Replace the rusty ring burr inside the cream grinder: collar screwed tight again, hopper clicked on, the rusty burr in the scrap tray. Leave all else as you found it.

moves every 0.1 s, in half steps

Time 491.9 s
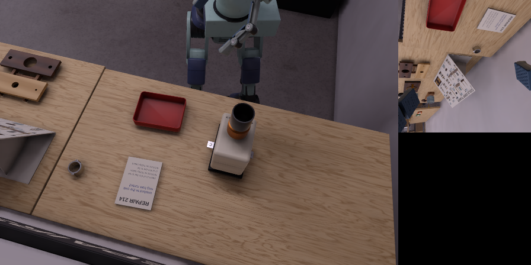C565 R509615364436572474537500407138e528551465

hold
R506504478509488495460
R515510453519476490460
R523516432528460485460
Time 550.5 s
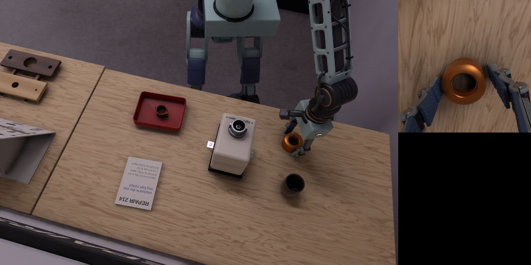C565 R582702333500600500482500598072e554575395

hold
hold
hold
hold
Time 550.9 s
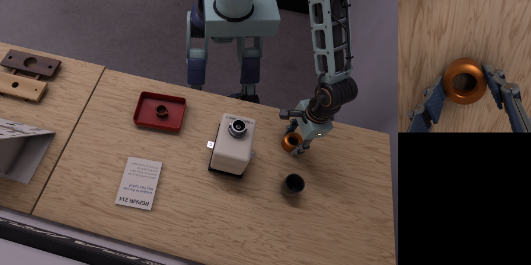C565 R582702333500600500482500598058e554575395

R500486500500498500500
R498460500500494500500
R490432497500484500500
R480414496500470500500e477466534
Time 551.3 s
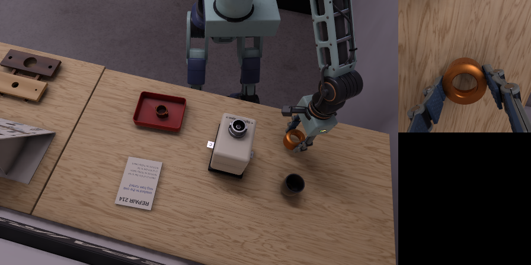C565 R581694333500600500476500597058e552572398

R466406495500460500500
R454408496500454500500
R444416495502450500500
R436422492502448502500
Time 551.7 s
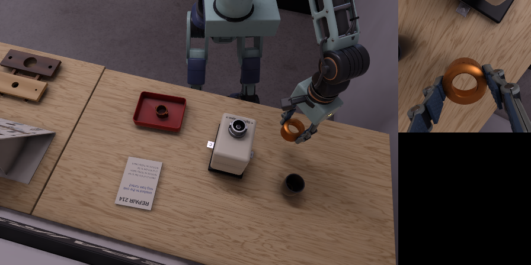C565 R572674332500600500445501584058e544565406

R431426491500446502500
R426432493500446500500
R422434493502446500500
R419440490502446502500
